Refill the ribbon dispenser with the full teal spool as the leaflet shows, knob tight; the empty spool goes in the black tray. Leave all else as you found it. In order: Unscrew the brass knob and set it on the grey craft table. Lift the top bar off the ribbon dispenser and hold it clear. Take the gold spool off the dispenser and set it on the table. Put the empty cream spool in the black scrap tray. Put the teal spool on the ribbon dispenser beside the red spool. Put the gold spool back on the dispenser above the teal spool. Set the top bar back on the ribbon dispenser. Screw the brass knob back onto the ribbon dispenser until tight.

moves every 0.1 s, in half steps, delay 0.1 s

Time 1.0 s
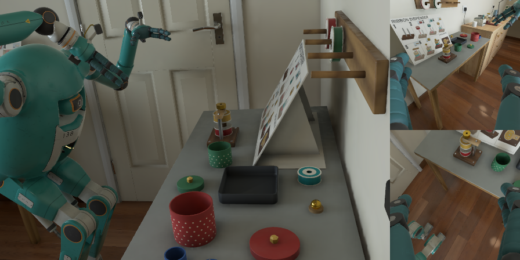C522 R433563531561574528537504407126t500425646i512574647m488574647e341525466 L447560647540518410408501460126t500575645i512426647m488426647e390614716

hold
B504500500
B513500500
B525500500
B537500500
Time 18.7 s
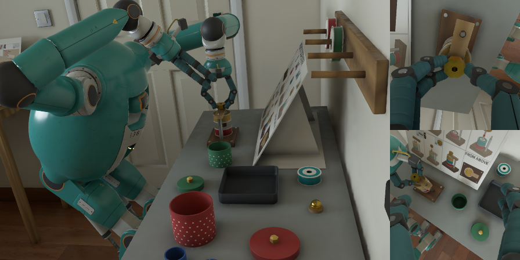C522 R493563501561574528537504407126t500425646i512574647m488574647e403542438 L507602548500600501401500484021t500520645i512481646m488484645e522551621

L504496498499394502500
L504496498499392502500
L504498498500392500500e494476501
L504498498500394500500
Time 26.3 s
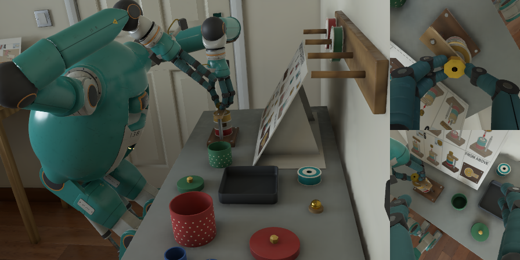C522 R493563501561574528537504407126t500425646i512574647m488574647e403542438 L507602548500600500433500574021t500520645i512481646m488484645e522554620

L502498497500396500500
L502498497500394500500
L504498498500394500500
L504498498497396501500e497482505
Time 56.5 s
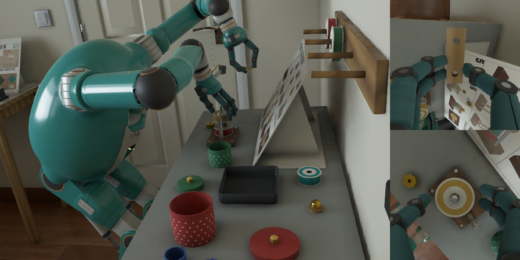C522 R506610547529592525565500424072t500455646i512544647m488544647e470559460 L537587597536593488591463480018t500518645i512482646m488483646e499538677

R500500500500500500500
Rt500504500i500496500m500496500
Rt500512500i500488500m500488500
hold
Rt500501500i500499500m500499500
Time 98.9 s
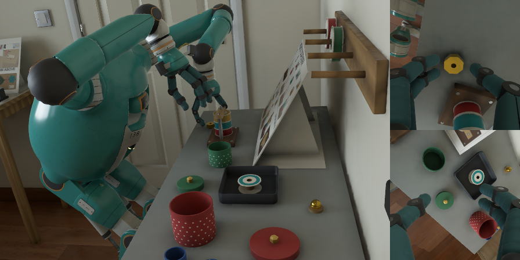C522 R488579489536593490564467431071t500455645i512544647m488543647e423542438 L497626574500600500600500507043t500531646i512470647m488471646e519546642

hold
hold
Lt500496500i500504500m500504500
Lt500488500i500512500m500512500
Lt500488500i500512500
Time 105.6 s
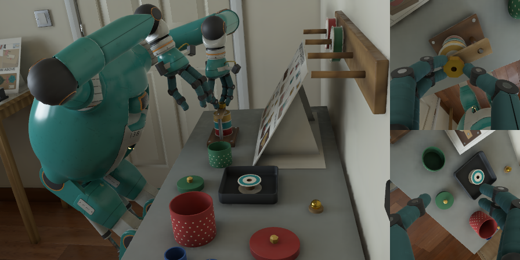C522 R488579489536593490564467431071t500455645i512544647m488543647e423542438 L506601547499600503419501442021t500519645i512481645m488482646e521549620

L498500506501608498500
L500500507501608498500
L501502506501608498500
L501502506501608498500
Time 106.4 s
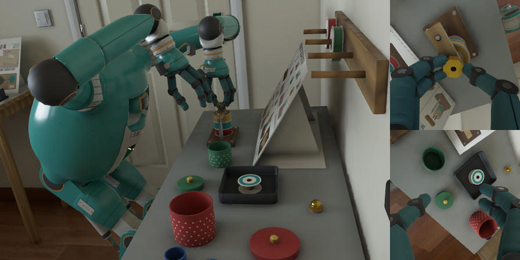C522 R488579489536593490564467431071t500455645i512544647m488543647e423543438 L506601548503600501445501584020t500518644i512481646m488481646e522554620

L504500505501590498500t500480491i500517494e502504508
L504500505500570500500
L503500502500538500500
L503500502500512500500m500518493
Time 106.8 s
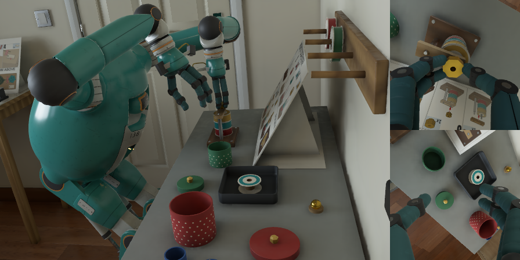C522 R488579489536593490564467431071t500455645i512544647m488543647e423543438 L507601548503600499493501600020t500518644i512481646m488481646e523556621

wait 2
Lt500490496i500509497m500509497
Lt500499500i500501500m500501500
Lt500501500i500499500m500499500
Lt500503500i500498500m500498500
Lt500504500i500497500m500497500
L502502501t500506500i500495500m500495500
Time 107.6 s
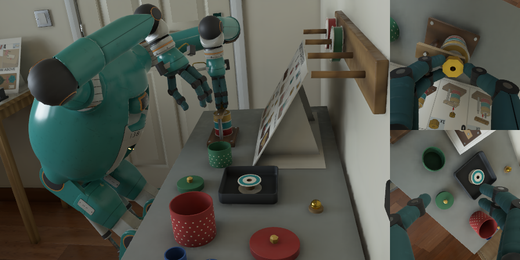C522 R488579489536593490564467431071t500455645i512544647m488543647e423543438 L507601548503600499494501600026t500521645i512477646m488478646e523556621

Lt500506500i500495500m500495500
Li500495500
Lt500502501i500499500
Lt500501501
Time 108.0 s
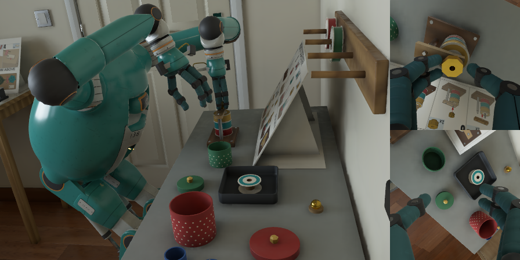C522 R488579489536593490564467431071t500455645i512544647m488543647e423543438 L507601548503600499494501600037t500527645i512472647m488473646e523556621

hold
hold
L500500500500486500500
L500500500500462500500
L498500499502436501500
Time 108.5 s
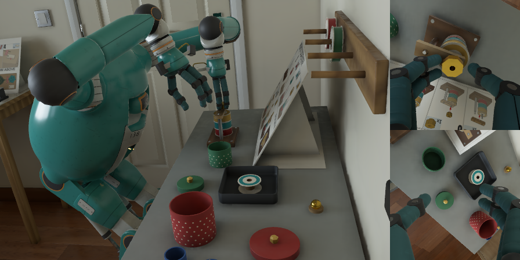C522 R488579489536593490564467431071t500455645i512544647m488543647e423543438 L507601548503600499481501598038t500528646i512473647m488473646e523555621

L499498497502414501500
L501498498500402500500
L501500498500398500500
L501500498502396501500e497482498
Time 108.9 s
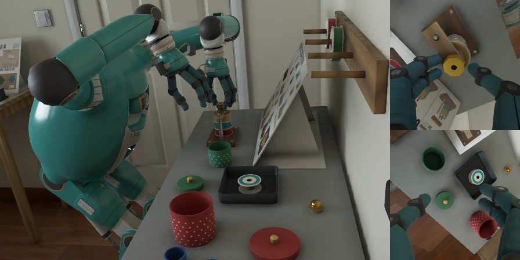C522 R488579489536593489564467431071t500455645i512544647m488543647e423543438 L507601548503600502422501563038t500528646i512473647m488473646e522553619

L499500497502396501500
L499498497500396500500
L500500500500396500500
L502500501500398500500
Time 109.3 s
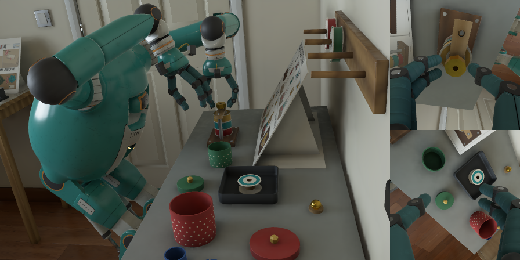C522 R488579489536593490564467431071t500455645i512544647m488543647e423542438 L507601548500600504400501490038t500528646i512473647m488473646e522550619

L500500500500398500500e497484508
L500500500500396500500
L500498500502396501500
L500500500502398501500
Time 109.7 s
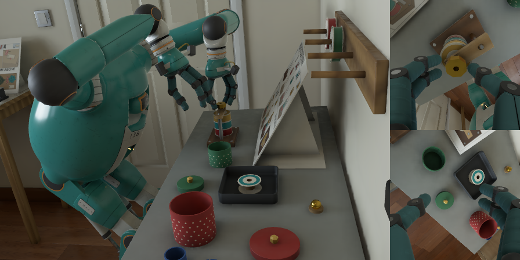C522 R488579489536593490564467431071t500455645i512544647m488543647e423543438 L507601548498600504435501424038t500528646i512473647m488473646e521547620

L500500500500398500500
L500500500501396498500e495480507
L500500500503396499500
L500500500502398501500
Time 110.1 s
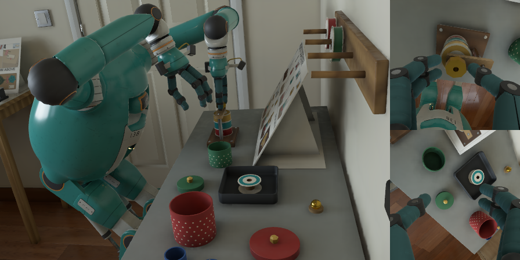C522 R488579490536593490564467431071t500455645i512544647m488543647e423542438 L507601548496600502507503400038t500528646i512473647m488473646e520544621

L500500500500398500500
L500500500501396498500e493476507
L500500500503396499500
L500498500502396501500
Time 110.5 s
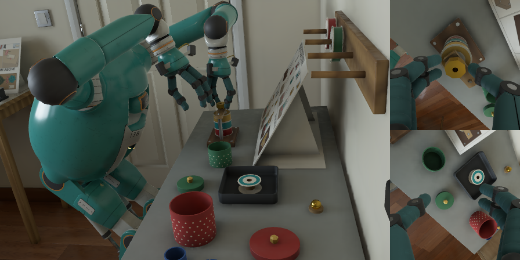C522 R488579489536593490564467431071t500455645i512544647m488543647e423542438 L507601548496600500575503433038t500528646i512473647m488473646e519540622

L500500500500396500500
L500500500501398498500
L500500500503398499500e489474498
L498500499503396499500
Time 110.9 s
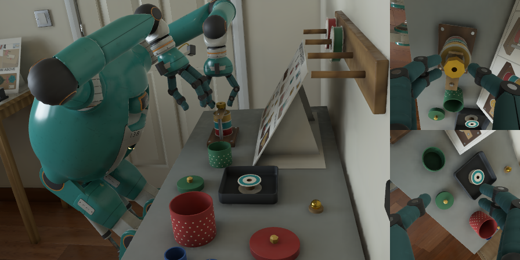C522 R488579489536593489564467431071t500455645i512544647m488543647e423542438 L507601548498600499600502504038t500528646i512473647m488473646e517535623

L498500499501396498500
L498500499501406498500t500495500i500508500m500508500
L500500500502424501500i500510500m500510500
L500500500502448501500t500494500i500505500m500505500
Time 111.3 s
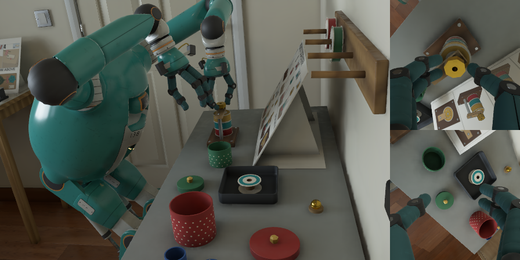C522 R488579489536593490564467431071t500455645i512544647m488543647e423542438 L507601548500600500575500567029t500524646i512478647m488478647e515531622

L500500500500476500500t500494500i500504500m500504500
Lt500494498i500503499m500504499
Lt500486494i500510496m500510496
L500500500500516500500t500479491i500516494m500516494
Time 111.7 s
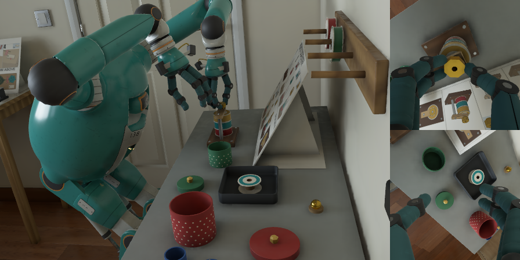C522 R488579490536593490564467431071t500455645i512544647m488543647e423542438 L507601548500600500567500574023t500521645i512481646m488481646e515531622

L500498500500540500500t500481492i500514495m500514495
L498498499500566500500t500480491i500516494m500516494e503506499
L498498499501588498500
L500498500499602497500m500515495
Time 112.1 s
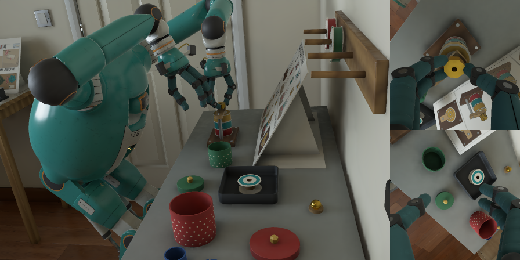C522 R488579489536593490564467431071t500455645i512544647m488543647e423542438 L507601548500600500593500537021t500520645i512482646m488482646e516533622

L500498500498606499500i500515495
L499498502501606498500
L499498502501606498500
L499498502501604498500e506514499
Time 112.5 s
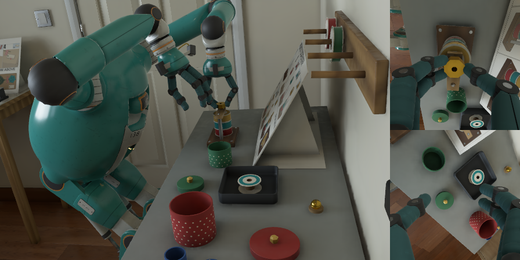C522 R488579489536593490564467431071t500455645i512544647m488543647e423542438 L507601548500600500592500460021t500520645i512482646m488482646e518538622

L501498503501604498500t500481492i500514495m500514495
L501500503499606497500
L501500503498606499500
L501498503501606498500t500482492i500513495m500513495e503510499
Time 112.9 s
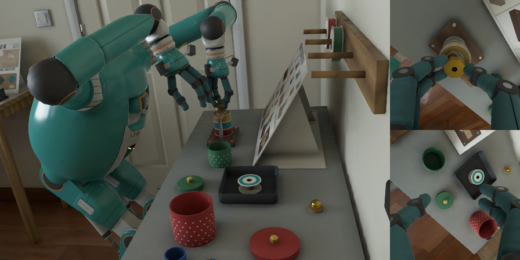C522 R488579489536593490564467431071t500455645i512544647m488543647e423542438 L507601548500600500536500407021t500520645i512482646m488482646e520542622

L501498503501606498500
L501500503499606497500t500482493
L502500504498606499500t500481492
L502498504501606498500
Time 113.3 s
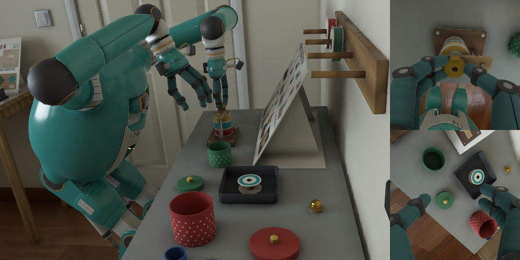C522 R488579489536593490564467431071t500455645i512544647m488543647e423542438 L507601548500600499459499409021t500521645i512483646m488483646e521546622

L502500501501604498500e503510499
L502500501501604498500t500479491i500513495
L502500504501606498500
L503500502500606500500
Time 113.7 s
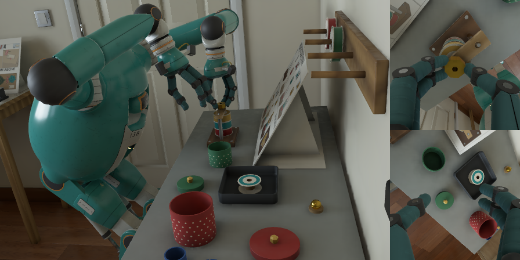C522 R488579489536593490564467431071t500455645i512544647m488543647e423542438 L507602548500600500407500464021t500521645i512483646m488483646e521549621

L503500502500606500500
L503500502499606497500e502508501
L503500502499606497500
L503500502501606498500
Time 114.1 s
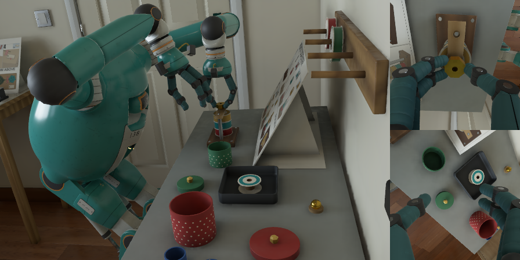C522 R488579489536593490564467431071t500455645i512544647m488543647e423542438 L507602548500600500409500542021t500521645i512483646m488483646e522552621

L503500502501604498500
L503500502501604498500
L503500502501606498500e502508501
L503500502500596500500i500515495m500514495
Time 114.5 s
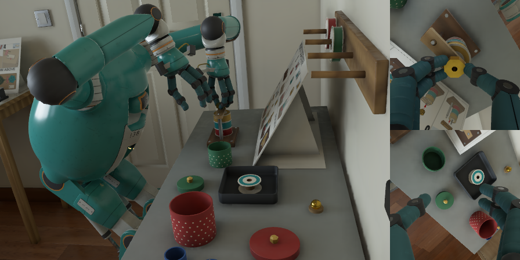C522 R488579489536593490564467431071t500455645i512544647m488543647e423542438 L507602548500600500465500594021t500520645i512482646m488482646e522555620

L503500502500580500500t500479491
L502500501501554498500m500515495
L502500501501524498500t500480491i500516494
hold
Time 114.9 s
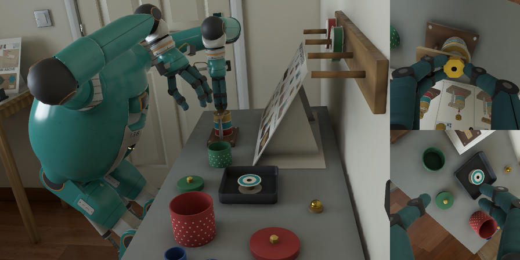C522 R488579489536593490564467431071t500455645i512544647m488543647e423542438 L507602548500600500506500600021t500520645i512482646m488482646e523556620

Lt500481492i500515494m500514495
hold
Lt500491497i500508498m500507498
Lt500500499i500500501m500501500
Lt500501500i500499500m500499500
L502500501t500502500i500498500m500498500
Lt500503500i500497500m500496500
Lt500506500i500494500m500494500
Li500493499m500493500
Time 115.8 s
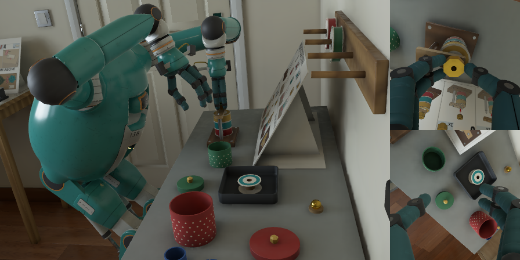C522 R488579489536593490564467431071t500455645i512544647m488543647e423542438 L507601548500600500506500600028t500523645i512478647m488478646e523556620

Lm500496500
Li500498500
hold
hold
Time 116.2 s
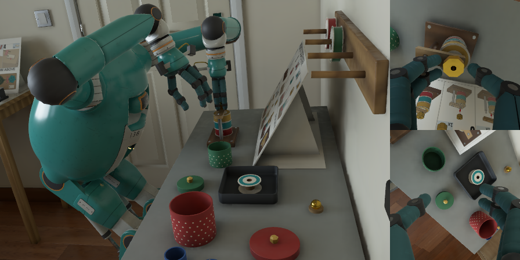C522 R488579489536593490564467431071t500455645i512544647m488543647e423542438 L507601548500600500506500600038t500528645i512473646m488473646e523556620

hold
L500500500500486500500
L500500500500462500500
L500500500500436500500
L500500500499414502500
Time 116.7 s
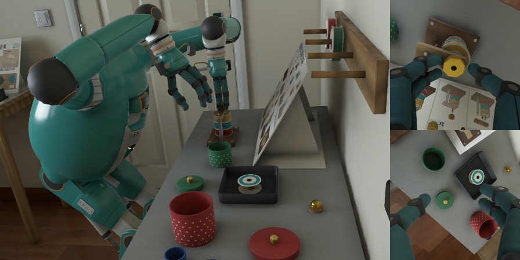C522 R488579489536593490564467431071t500455645i512544647m488543647e423542438 L507601548500600500479500598038t500528645i512473646m488473646e523555620

L500500500499400502500e499484504
L500500500500396500500
L500500500500396500500
L500500500499398502500
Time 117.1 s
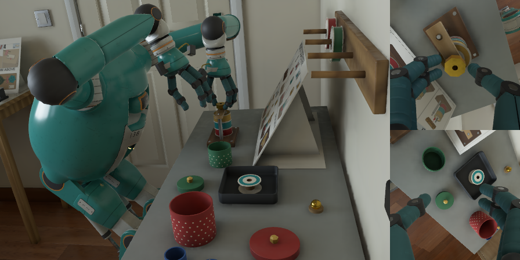C522 R488579489536593490564467431071t500455645i512544647m488543647e423542438 L507602548500600500418500557038t500528645i512473646m488473646e522553621

L500500500499398502500e497482505
L500500500499396502500
L500498500500396500500
L500500500500396500500
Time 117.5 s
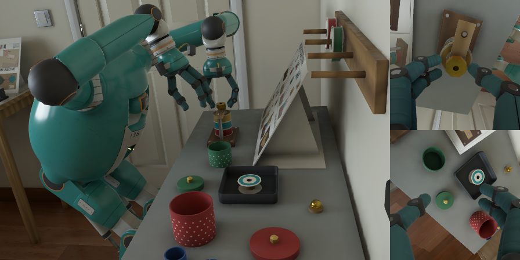C522 R488579489536593490564467431071t500455645i512544647m488543647e423543438 L507601548500600500401500483038t500528645i512473646m488473646e522549621

L500500500499396502500
L500500500499396502500
L500500500501398503500e496482499
L498500499501398503500
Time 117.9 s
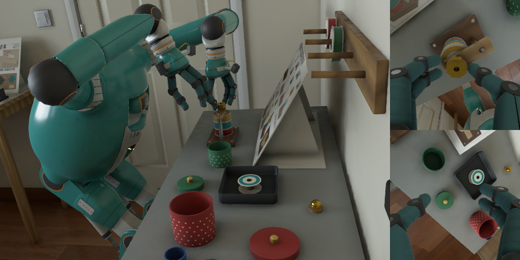C522 R488579490536593490564467431071t500455645i512544647m488543647e423542438 L507602548500600500441500419038t500528645i512473646m488473646e521547622

L500500500500396500500
L500500500500396500500
L500500500499396502500e494482501
L500498500499398502500
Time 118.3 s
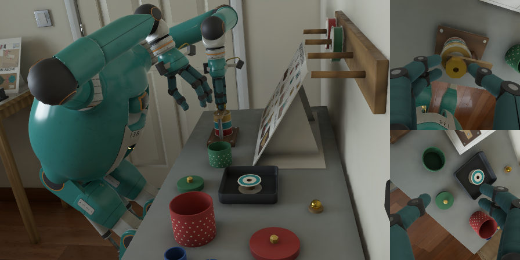C522 R488579489536593490564467431071t500455645i512544647m488543647e423542438 L507602548500600500515500401038t500528645i512473646m488473646e520543622

L500500500500398500500
L500500500502396501500
L498500499501396503500e493478500
L498498499499396502500
